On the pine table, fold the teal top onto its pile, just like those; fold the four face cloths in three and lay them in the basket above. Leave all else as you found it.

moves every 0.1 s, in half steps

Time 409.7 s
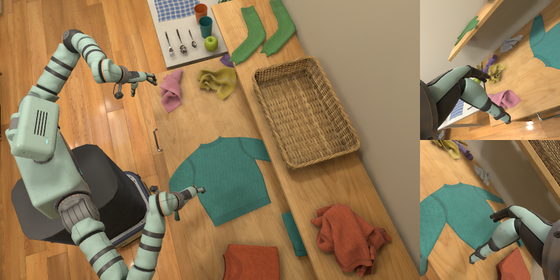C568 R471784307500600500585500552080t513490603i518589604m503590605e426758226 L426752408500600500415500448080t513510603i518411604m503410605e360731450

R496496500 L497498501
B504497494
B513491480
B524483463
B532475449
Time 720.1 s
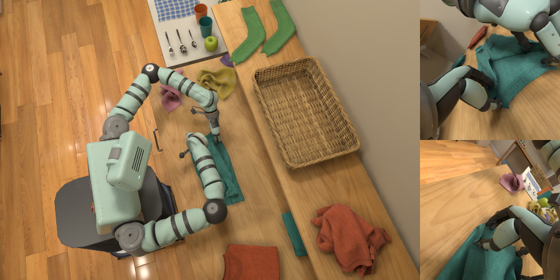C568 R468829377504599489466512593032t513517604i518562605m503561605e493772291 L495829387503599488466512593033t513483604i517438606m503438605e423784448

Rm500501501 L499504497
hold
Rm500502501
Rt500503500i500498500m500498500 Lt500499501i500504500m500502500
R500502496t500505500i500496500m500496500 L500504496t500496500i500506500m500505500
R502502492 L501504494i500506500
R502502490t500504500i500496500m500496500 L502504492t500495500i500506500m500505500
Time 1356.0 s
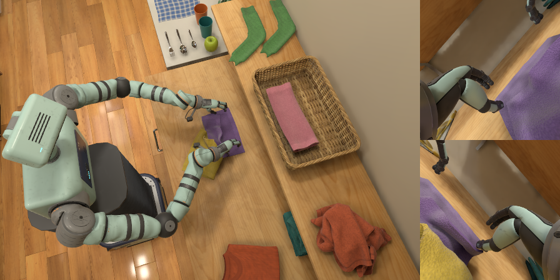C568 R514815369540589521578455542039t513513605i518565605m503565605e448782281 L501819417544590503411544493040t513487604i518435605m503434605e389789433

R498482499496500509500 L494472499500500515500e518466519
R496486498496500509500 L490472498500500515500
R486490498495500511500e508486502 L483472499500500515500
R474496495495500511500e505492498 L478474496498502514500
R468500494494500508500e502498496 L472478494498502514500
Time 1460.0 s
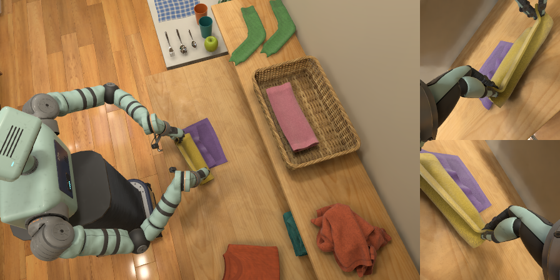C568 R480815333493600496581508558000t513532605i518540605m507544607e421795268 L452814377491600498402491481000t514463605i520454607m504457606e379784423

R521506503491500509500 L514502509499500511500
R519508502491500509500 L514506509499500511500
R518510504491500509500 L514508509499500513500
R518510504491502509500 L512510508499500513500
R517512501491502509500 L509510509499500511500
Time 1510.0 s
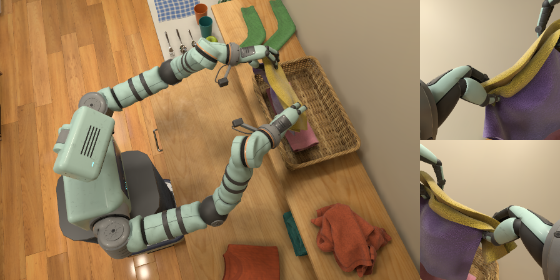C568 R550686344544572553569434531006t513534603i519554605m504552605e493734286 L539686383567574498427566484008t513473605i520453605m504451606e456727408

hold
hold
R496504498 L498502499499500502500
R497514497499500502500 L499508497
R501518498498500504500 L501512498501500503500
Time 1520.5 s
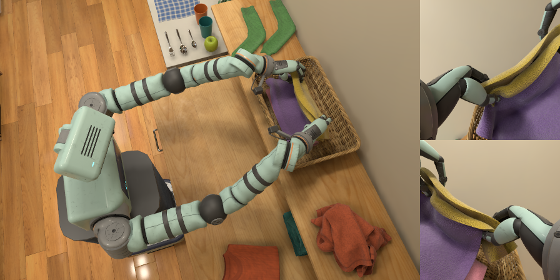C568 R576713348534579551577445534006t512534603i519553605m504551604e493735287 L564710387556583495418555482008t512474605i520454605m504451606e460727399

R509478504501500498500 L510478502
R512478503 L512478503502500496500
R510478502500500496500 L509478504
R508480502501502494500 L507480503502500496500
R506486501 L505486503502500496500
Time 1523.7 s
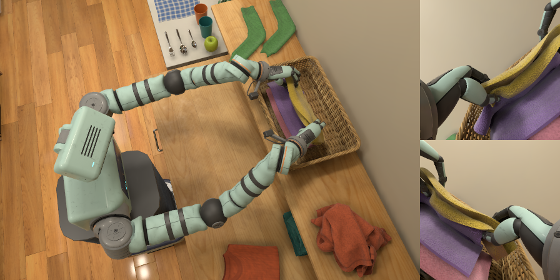C568 R572719347534579551577446534006t512534603i519553605m504551604e493744285 L561717386557582495419555482008t512474605i520454605m504451606e459736403

R488504497499500502500 L486506496
R488504497 L486506496
R488502497 L486506498501500503500
R486504496499500502500 L484506497
R486506496 L485506495499500502500
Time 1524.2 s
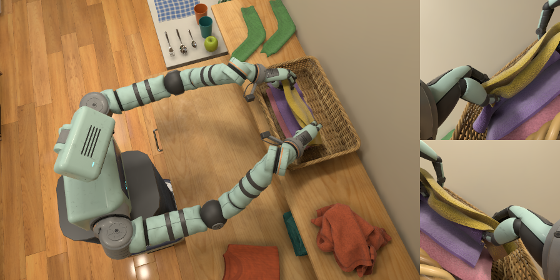C568 R570721347533580550577447534006t512534603i519553605m504551604e493747284 L558720385555583496418554482008t512474605i520454605m504451606e458739405

R486504496499500502500 L485508495
R488504497 L485508495499502502500
R488504497501500503500 L486508496498502504500
R486504496 L486506496498500504500
R486502496499500502500 L485504495
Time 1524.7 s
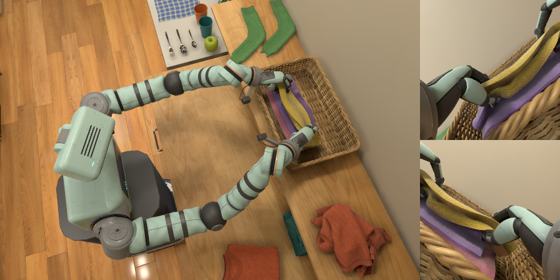C568 R567723346531581550578448534006t512534603i518553605m504551604e493750284 L555722384554584494417552481008t512474605i520454605m504451606e458742407

R488502497 L485504495499500502500
R490502498499500502500 L486504496
R491500496498500504500 L488502497501500503500
R493498497
L496498498499500502500
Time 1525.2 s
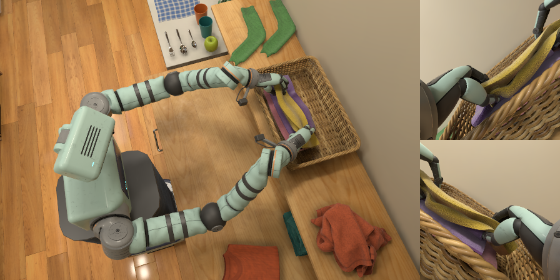C568 R566724345530582549579450535006t512533603i518553605m504551604e492751283 L553724383552585495416551481008t512474605i520454605m504451606e457744407

hold
hold
hold
R500496500t503518492m499493498 L497496501t503472488i496514493m500509496
R502494501t502508496i499493498m499498499 L502494501t502483494i497505497m500502498
R502492501t501492500i499504500m499507500 L504492502t501500498i499492500m500492500
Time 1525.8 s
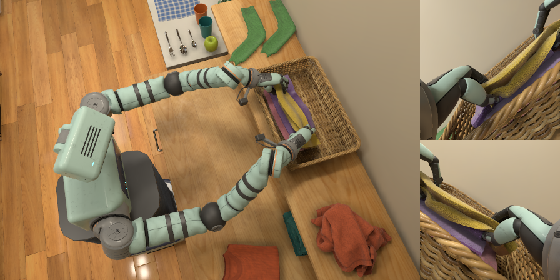C568 R566724346530582549579450535006t512533603i518553605m504551605e492751283 L553724383552585494416550481009t511474605i517453605m503451605e457743407

R504492502t501484501i499509501m500511501 L504494502t502510499i502485500m500487500
R504492502t501484501i500510501m500511501 L504494502t502511500i501486500m500488500
R501492503501500498500t500487501i500508501m500506501 L504492502501500498500t501510500i500489500m500491500
R499494502t500495500i500503500m500502500 L504492502t500504500i500496500m500497500
Rt500499500 L502494501i499500500
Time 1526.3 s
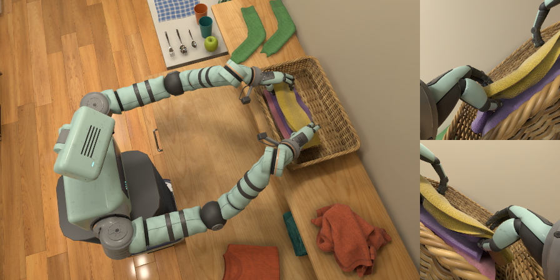C568 R568723346530581550579450535036t513514604i518564606m503563605e493749284 L555722384552585494416551481037t513485605i518436605m503436605e458742406

Rt500501500i500499500 Lt500499500i500502500m500501500
Rt500501500i500499500 Lm500501500
hold
Lt500499500
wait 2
R493496497 L494494499
R489494495 L490492498
R487492494 L488490497e497494505
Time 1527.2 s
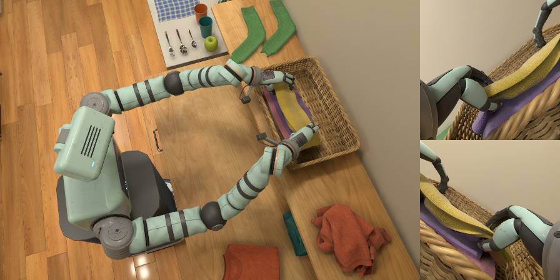C568 R567723346530582549579450535035t513515604i518563606m503563605e493750284 L555722384553585494416551481034t513484605i518438605m503437605e458741406

R486490496 L486488496
R485490495 L486488496
R483490494 L486488496
R485488493 L485486495
R485488493 L484484497
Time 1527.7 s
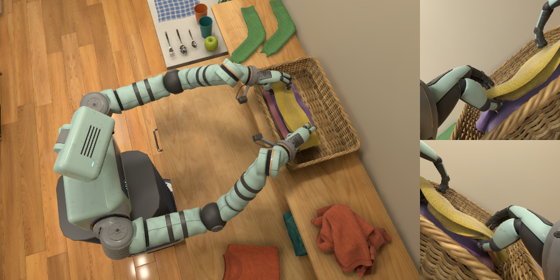C568 R564721344530581549579450535035t513515604i518563606m503563605e493750283 L552719383553585495416551481034t513484605i518438605m503437605e457741407

R483488494499500502500 L484484497499500502500
R481486493 L485484495
R481484493 L485484495
R483484494499500502500 L485482495499500502500
R483484494 L485482495
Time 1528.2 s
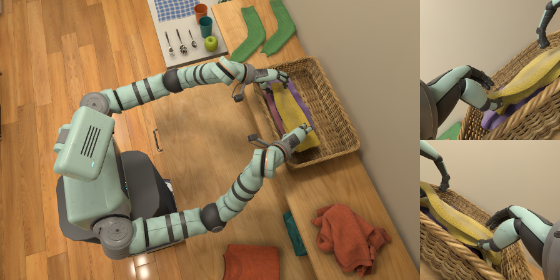C568 R560718343529582549580451535035t513515604i518563606m503563605e493750283 L548716382551586494415550481034t513484605i518438605m503437605e457739408

R483482494499500502500 L485482495499500502500
R483482494 L485482495
R485482495499500502500 L486482496501500503500
R485482493498500504500 L486482496500500504500
R485480493 L486482496
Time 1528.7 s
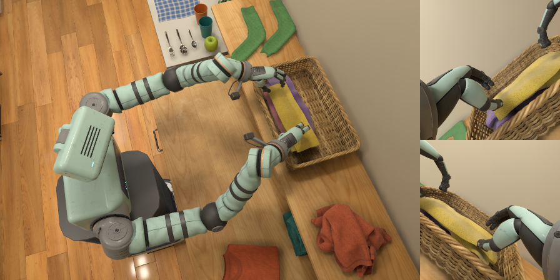C568 R556714341528583548581453535035t513515604i518563606m503563605e493748283 L545711381549587494414547481034t513484605i518438605m503437605e458736407

R486482496499500502500 L488484497499500502500
R488484497499500502500 L490486498499500502500
L492490498
R495494497
hold
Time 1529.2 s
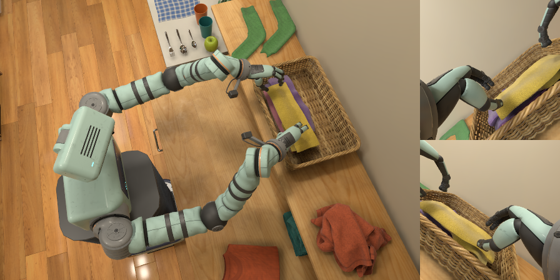C568 R554711341527584548581454535035t513515604i518563606m503563605e493746283 L543709381548587493413546481034t513484605i518438605m503437605e458734407

hold
R497488501493500501500 L497490501503500503500
R499478502488502501500 L499480502504502506500
R502472501485504500500 L501474503506502507500
R504470502483504499500 L503474503506502507500
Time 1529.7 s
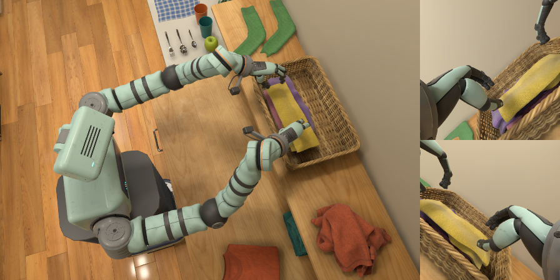C568 R555707341527588539582458538035t513515604i518563606m503563605e493739285 L544706381544590496411543483034t513484605i518438605m503437605e458730405

R505468503484504497500 L506474505506504507500
R508468502484502497500 L508472506507504508500
R512470503484502497500 L509472509508504506500
R515472505486504498500 L511474509506504505500
R519474507486502496500 L514476509507504503500
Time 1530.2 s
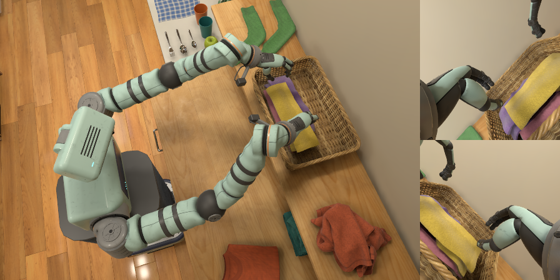C568 R559700341529592526583462542035t513515604i518563606m503563605e491724288 L547700384538593499408538489034t513484605i518438605m503437605e458718399

R520476505486502496500 L517478510507504503500
R520480505488502497500 L517480510505504503500
R518482504491502496500 L514484509504502502500
R508488502 L506490505
hold
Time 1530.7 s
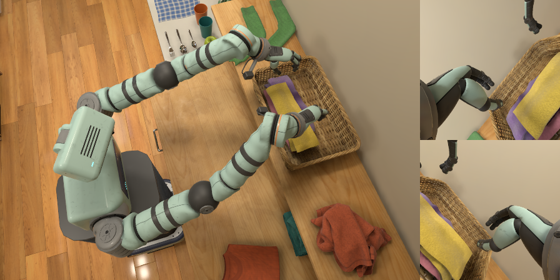C568 R565696342531593517582464544035t513515604i518563606m503563605e487711291 L552696386535594502407535493034t513484605i518438605m503437605e456707391

R498498499 L496498500501500498500
hold
hold
hold
hold
R492498498 L492498498
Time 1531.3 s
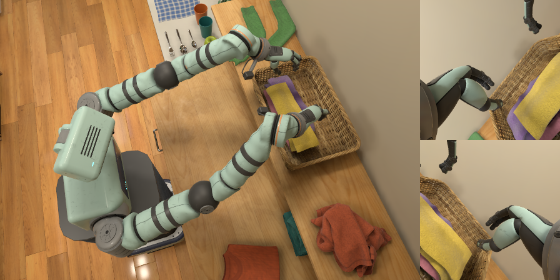C568 R565696342532593517582464544035t513515604i518563606m503563605e487711291 L552696386536593503407536493034t513484605i518438605m503437605e456707392

hold
L494500499
hold
hold
R495498497
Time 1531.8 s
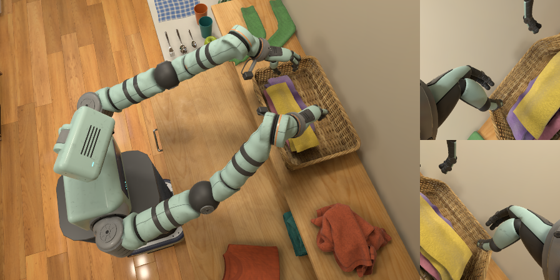C568 R565696343532593517582464544035t513515604i518563606m503563605e487711291 L552696386536593503407536493034t513484605i518438605m503437605e456708392

R483498494t500495500i500506500m500506500 L482498496501500498500t500505500i500494500m500495500
R460500486502500496500t500489500i500511500m500511500 L459498494500500496500t500511500i500489500m500489500
R445502481503500495500t500484500i500516500m500515500 L441502495500500496500t500516500i500484500m500485500
R439504479503500495500t500482500i500517500m500517500 L434504496501500494500t500518500i500483500m500483500
R437506475503502495500t500483499i500515499m500516500 L431506497501500494500t500517499i500485499m500483500
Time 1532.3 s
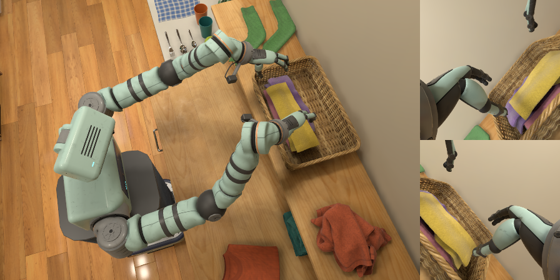C568 R553697338536591519581459543073t513497605i518583606m503582606e491725288 L540697385541591503409541493072t513503605i518418606m503419606e457720403

R436508473502502496500i500509498 L430508494500500496500i500490498
R437510473502502496500 L430510494499500497500e489536539
R441512475501502498500 L434514496501502498500
R445516475500502500500 L436516499
R447520476500504500500 L439518503500500500500i500497499
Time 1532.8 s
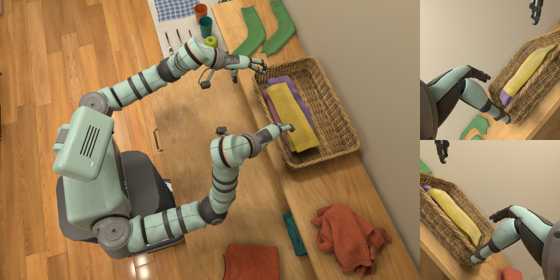C568 R538701332539590520580456540080t513489603i518586605m503589606e493738287 L522701385544590504411544494080t513510603i518414605m503410606e454731414

R453526474500504500500 L444526503
R455536473499506502500 L446538504
R459550470498506504500e499552484 L449552505500500504500
R461562469498508504500e507550446 L452564509
R466572469498508504500e510544412 L455572508500500504500
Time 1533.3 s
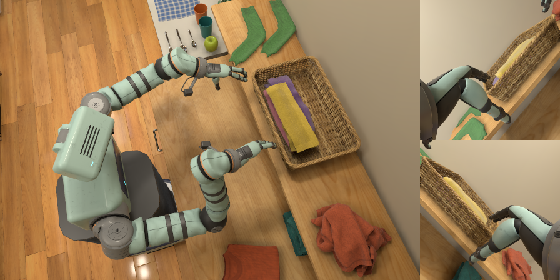C568 R527715324540590517583456535080t513489603i518586605m503589606e492752282 L509716387544590504410544493080t513510603i518412605m503410606e448742424

R470578469497508505500e506536395 L459578508
R474580470497506505500e500530399 L464578507499500506500
R478580477497506505500e493530411 L468578507
R482576481497506505500e489526424 L474574508
R483572484500504504500e482536443 L479570508500500504500
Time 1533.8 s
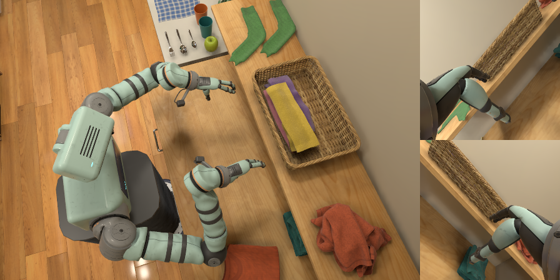C568 R522737318538591513586459531080t513489603i518586605m503589605e492760257 L501737389541591503409541493080t513510603i518412605m503410606e439759431

R484570486500504504500e478550466 L481570509499500506500
R487568485498504504500e474554479 L481568507
R488568488498504504500e473556481 L481568507500500504500
R490566489498502504500e471554482 L484566506
R492564490498502504500 L487564505500500504500
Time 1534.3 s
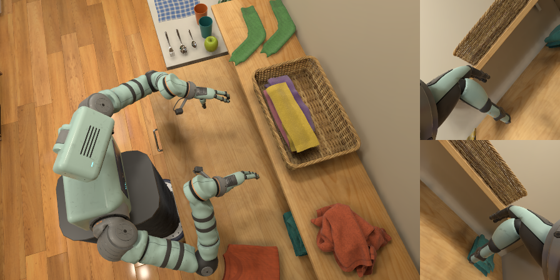C568 R519757314536593511588462528080t513489603i518586605m503589605e485775249 L496757391538593503408538493080t513510603i518412605m503410606e428775432

R493562490498502504500 L489562504
R494560493498504504500 L489558504499500502500e461548489
R494556493 L491556505498500504500
R495552496501502503500e467538489 L494554504
R498548495500500504500e471534491 L497550503501500503500
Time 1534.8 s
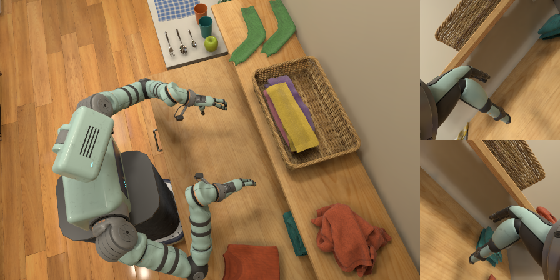C568 R518774313534594510590465526080t513489603i518586605m503589605e476786244 L495774393535594502407535493080t513510603i518412605m503410606e417787430

R497536497499500502500e481520489 L497536503
Re492506494 L497514501
R498500499 L498500499
hold
hold
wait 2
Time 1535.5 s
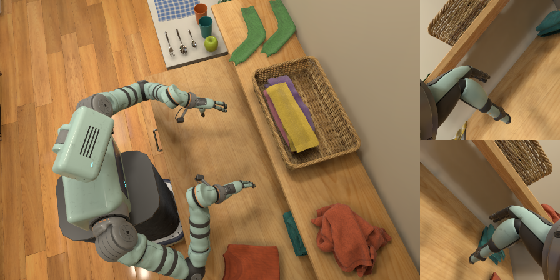C568 R518777312533594510590465526080t513489603i518586605m503589605e473789243 L495777393534594503406535493080t513510603i518412605m503410606e414790429

R502496501 L501496498
L503496499
hold
hold
hold
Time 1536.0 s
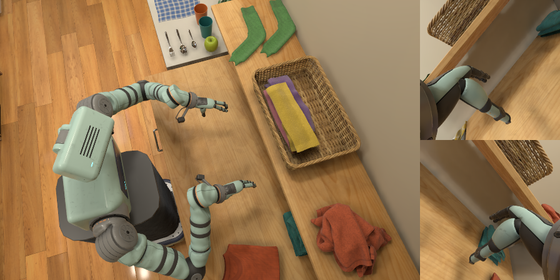C568 R518777313533594510590465526080t513489603i518586605m503589605e473788243 L495777393534594503406535493080t513510603i518412605m503410606e415790429

hold
hold
hold
hold
hold
